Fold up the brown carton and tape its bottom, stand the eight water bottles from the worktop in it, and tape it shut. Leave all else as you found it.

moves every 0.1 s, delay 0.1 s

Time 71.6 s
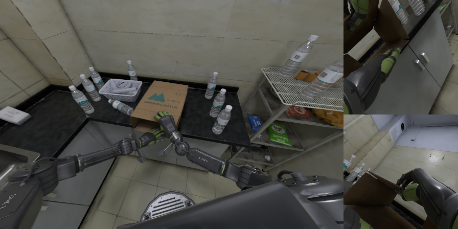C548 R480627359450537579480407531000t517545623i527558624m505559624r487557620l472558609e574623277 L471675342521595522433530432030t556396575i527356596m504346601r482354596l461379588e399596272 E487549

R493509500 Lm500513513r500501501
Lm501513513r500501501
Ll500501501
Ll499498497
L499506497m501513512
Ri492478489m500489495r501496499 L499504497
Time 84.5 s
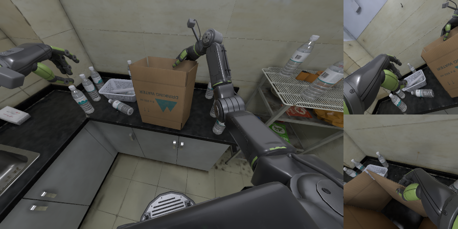C548 R507573407428569489503519598000t517544623i521558624m504556623r488554620l472557609e553576324 L420547336507582557491557419029t515473624i521409625m504449625r487449622l472397603e368533228 E487549

Lt500496500i500505500
R501498499 Li500505500
Lt500496500i500505500
Lt500497500i500505500
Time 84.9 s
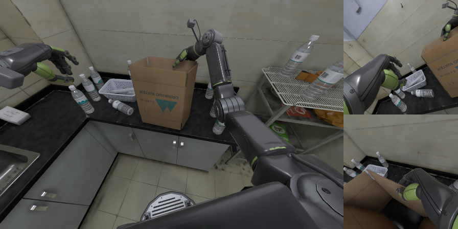C548 R507573407428569489503519598000t517544623i521558624m504556623r488554620l472557609e553576324 L420547336507582557491557419022t515469624i521416625m504449625r487449622l472396602e368533228 E487549

Lt500497500i500505500
R501499499t502522489i499486494m500495498r500499500 Lt500497500i500505500
Rt500504498i500497499m500499499r500499500 Lt500497500i500505500
Rt500498500i500502500m500502500r500502500l500502500 Lt500497500i500505500
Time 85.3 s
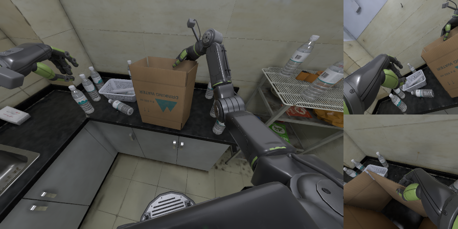C548 R507573407428569489503519598000t516543623i520558624m504556623r488554621l472557609e553576324 L420547336507582557491557419015t516465624i521422625m504449625r487449622l472396602e368533228 E487549

Rt501497500i501504500m500504500r500504500l500504500 Lt499496500i500505500
Rt500489500i500509500m500509500r500505500l500508500 Li500505500
Rt500483500i500511501m500511501r500511501l500511500 Lt500496500i500505500
Rt499486501i500506501m500507502r500511501l500510500 Lt500496500i500505500
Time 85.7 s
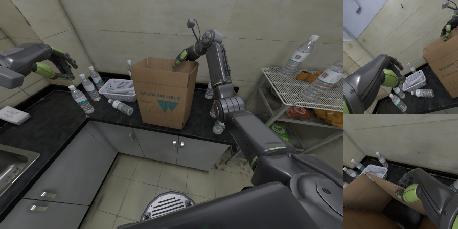C548 R507573407428569489503519598019t516532624i521567624m504565624r488561621l472565609e553576324 L420547336507582557491557419007t515461624i521429625m504449625r487449622l472396602e368533228 E487549

Rt499492501 Lt500496500i500505500
Rt499496501m500501501r500504500 Lt500497500i501505500
R501497498t499498500 Li501505500
R502493498t499500500 Li500505500
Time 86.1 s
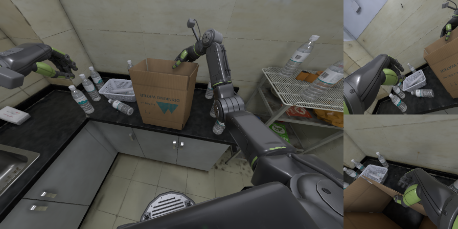C548 R507573407428569489503519598031t515522625i521569625m504569625r488569621l472571609e553576324 L420547336507582557491557419001t515458625i521435625m504449626r487449622l472396602e368533228 E487549

R503485499 Li500505500
R505479500t499501500 Li500505500
R506475500t499502499 Li500505500
R506475500 Li500505500
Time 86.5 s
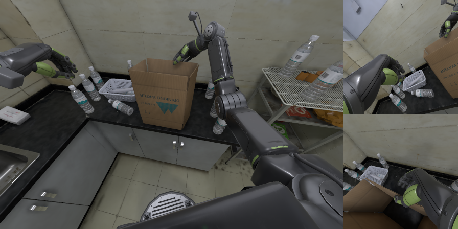C548 R508565407428569489503519598031t514523624i521569625m504569625r488569621l472571609e553570326 L420547336507582557491557419000t515458625i521441626m504449626r487449622l472396602e368533228 E487549

R505476500t500502500 Li500506500
R504479499t501501500 Li500506500
R504485499500500499500 Lt500494498i499504499m500502499
R503490499t501500500 Lt503476489i499512494m500507496l500501501
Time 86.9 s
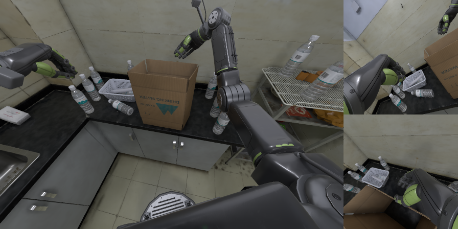C548 R510557407428569489503519598029t515525624i521569625m504569625r488569621l472571609e553564327 L420547336507582557491557419000t515458625i521447626m504449626r487449622l472396602e368533228 E487549

R502495499500500500500 Lt503477490
Lt502488495i499506497m500503498l500500501
Lt500500499i499501499m501500500l500499500
Lt500501499
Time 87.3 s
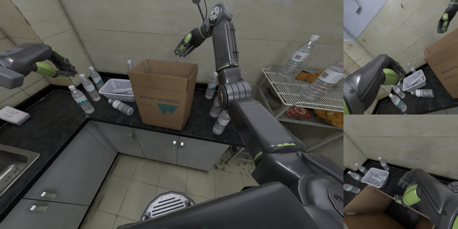C548 R510556407429569489503520598029t515525624i521569625m504569625r488569621l472571609e553563327 L420547336507582557491557419000t515454623i521445625m504450625r487449622l472397603e368534228 E487549

Ll501500500
Li500502500m500501500l500499500
R500499497
Lt500498500l500501500
Ll500501501
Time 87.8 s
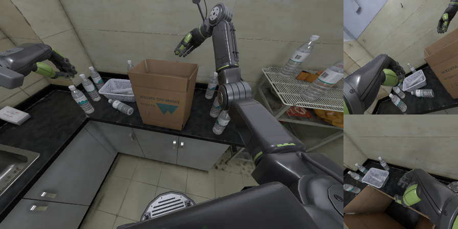C548 R509556407429569489503520598029t515525624i521569625m504569625r488569621l472571609e553563327 L420547336507582557491557419000t515456623i521446625m504450625r487449622l472397603e368534228 E487549

Ll500501501
Lt500497499l500501500
R502498498t500503500i500498500m500496500r500497500l501496500 Ll500501500
R505493495501499499500t500504500i500496500m500495500r500496500l501495500 L501504504499501501500t500505501i500495501m500493501r500493501
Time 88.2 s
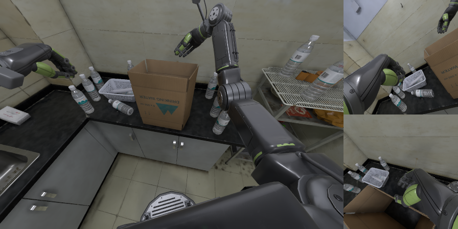C548 R509556407429569489503520598029t515525624i521569625m504569625r488569621l472571609e553563327 L420547336507582557491557419000t515456624i521446626m504450625r487449622l473401605e368534228 E487549

R508487492501497497500t500504500m500495500r500496500l500495500 L500511510497503502500t499525503i501480502m499476503r498476503l499500500
R514476486503493495500t500504500i500496500m500495500r500496500l500495500 L499521520494505504500t499539502i501469501m500466502r498464501l500502501
R520466479504490492500t500503500i500496500m500495500r500496500l500495500 L499531528492507505500t500537499i500469499m500468499r498468499l500502501
R526461475505489490500t500503500i500496500m500495500r500496500l500495500 L500539532492509505500t501522498i499480498r500482498
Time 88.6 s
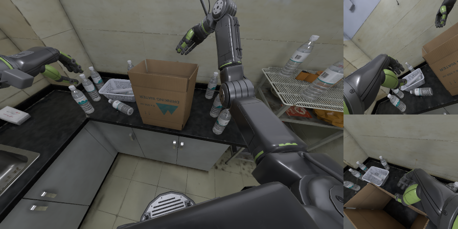C548 R514549402434573486497517599018t515530624i521564625m504562625r488564621l472564609e556557328 L419554343507586551484551416050t514486627i522420627m504421628r486420624l472404607e370531236 E487549

R528461472506487489500t500503500i500496500m500495500r500496500l500495500 L500543532493509505500m500490498r501491498e509494535
R530464468507486488500t500504500i500496500m500495500r500496500l500495500 L501546531494509504500r502496499e511496537
R531470466507485487500t500504500i500496500m500495500r500496500l500495500 L502547528495508502500
R532479465507484487500t500504500i500496500m500495500r500496500l500495500e529484495 L502549524495507501500m500499500
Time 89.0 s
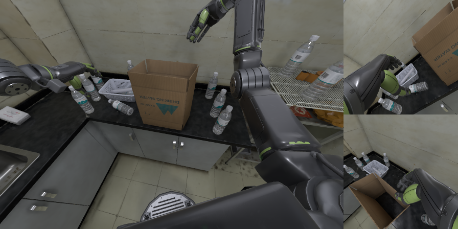C548 R526534390451585482481509598008t515534624i521559625m504555626r488559621l472558609e563548327 L419574356508591540469540414079t515500625i521407626m504407625r487406622l472405607e374530250 E487549

R533485463507483486500t500504500i500495500m500496500r500495500l500496500e537488492 L503550522496507501500
R534494463507483486500t499504500i500495500r500495500e541494489 L504551520497506500500
R533502464507484486500t499504500i500495500r500496500e545499485 L504552517498505499500
R532512464506484486500t500504500e547503482 L503555513498503499500
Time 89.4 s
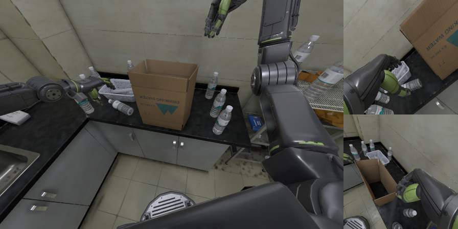C548 R541529374475595483459505591000t515539624i521553625m504551626r488553621l472553609e581545322 L420597366511594533460535415079t515501625i521406626m504406625r487406622l472405607e378540263 E487549

R530519465506484487500t500502499i500498499m500499499e549506477 L502553510499502499500
R528526467506485488500t502515494i499491496m500496497r500499500e549511472 L502552506499502499500
R526529469505487490500t503525488i499486493m500493496e547510468 L502549504499501499500
R520525475504490492500t502516494i499491496m500496498e537505472 L501539502
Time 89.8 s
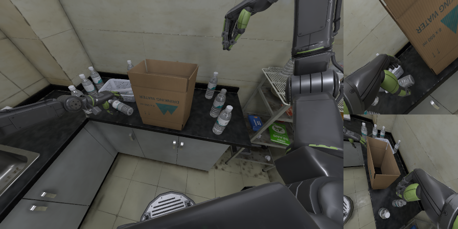C548 R554538360498599490441507580000t515543623i521551625m504549624r488551621l472553609e602548310 L421620370514594530458533416079t515501625i521406626m504406625r487406622l472405607e380558269 E487549

R514517483503493495500t501505499i499495499m500499500e526500477 L501525501500500500500
R506509492501496497500t501499500i500498500m500500501e512499489 L500513500
Re502502498 L500507498
Ri500498499
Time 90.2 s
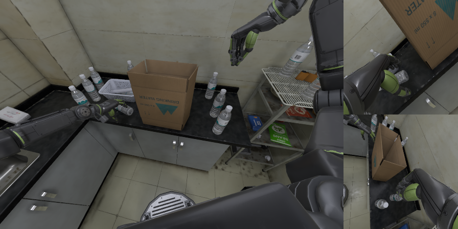C548 R559546354506600493434509575000t514542624i521551626m504549625r488551621l472553609e608549304 L422632370514595529458532415079t515501625i521406626m504406625r487406622l472405607e382565271 E487549

R499499498
hold
hold
hold
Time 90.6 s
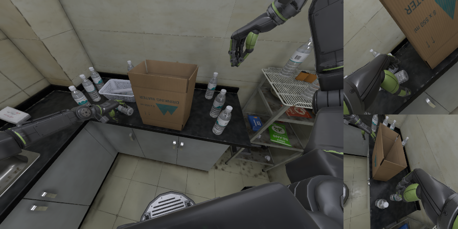C548 R559546354506600493435509575000t515541623i521551626m504549625r488551621l472553609e609549304 L422632371514595529458532415079t515501625i521406626m504406625r487406622l472405607e382565270 E487549

R499499499 L499497498
hold
Ri500498499
hold
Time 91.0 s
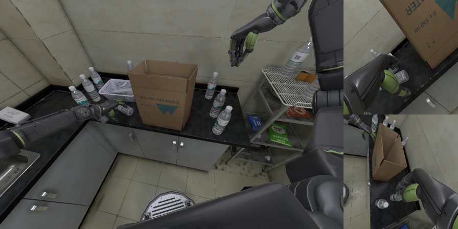C548 R559546354506600493435509575000t515541623i521551625m504549625r488551621l472553609e609550304 L421631370514595529458532415079t515501625i521406626m504406625r487406622l472405607e382565270 E487549

hold
Rt501503500i499497500 B502502499
B508508497
B519518492
Rt501504499 B530528487
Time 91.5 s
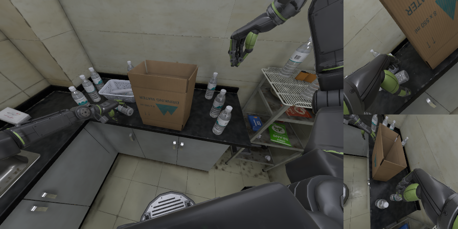C548 R559546355506600493435509575000t515541624i521551626m504549625r488551621l472553609e605550306 L421631371514595530458532415079t515501625i521406626m504406625r487406622l472405607e379565273 E487549

B538536484
Rt501503499 B541539483
B541539483
L502498499500501500500 B537535484
